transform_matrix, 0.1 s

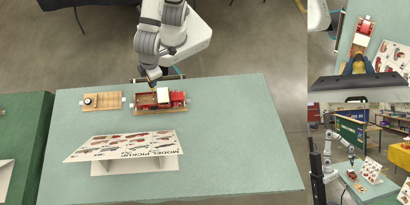R 302 -250 250, -1 0 -100, 100 -4 -1, 31. Base. Camera 658 -393 892, -37 14 -92, 48 88 -6
matrix: 0.040 0.999 -0.005 0.302 0.999 -0.040 -0.003 -0.250 -0.003 -0.005 -1.000 0.250; gripper: 0.031
base: 0.000 0.000 0.000

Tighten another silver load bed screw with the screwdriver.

matrix: -0.457 0.889 -0.003 0.302 0.889 0.457 -0.005 -0.249 -0.003 -0.005 -1.000 0.252; gripper: 0.022
